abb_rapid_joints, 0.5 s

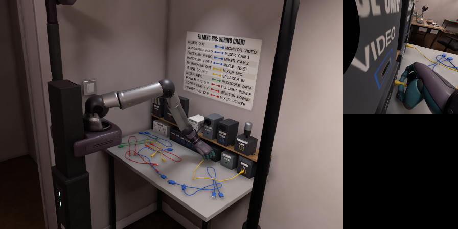R joints 26 77 20 73 74 -44 -11, 674 -248 25, 47 -4 -88, -8 -100 0, 0, tips 16 37 106, 19 56 109, 7 45 63, -10 43 56, -21 38 55. Torso joints 789. Base. Camera -594 -1186 858, 66 67 -34, 72 -69 5
MoveAbsJ [26.3,76.7,19.8,72.8,74.3,-44.5,-10.8], vmax, fine, tool0;
g_MoveTo 0.0;
Set_thumb [16.3,37.0,106.3];
Set_index [18.8,55.9,109.3];
Set_middle [6.6,45.2,62.5];
Set_ring [-10.4,43.2,56.5];
Set_little [-21.0,38.0,54.6];
Set_torso [789.2];
Set_base [0.0,0.0,0.0];

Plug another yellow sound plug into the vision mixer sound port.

MoveAbsJ [26.3,76.7,19.8,73.1,74.1,-44.5,-10.4], vmax, fine, tool0;
g_MoveTo 8.2;
Set_thumb [17.3,31.2,106.1];
Set_index [17.5,63.4,107.5];
Set_middle [6.6,43.2,69.5];
Set_ring [-10.4,42.2,60.4];
Set_little [-20.7,38.0,56.3];
Set_base [-0.1,0.0,0.0];
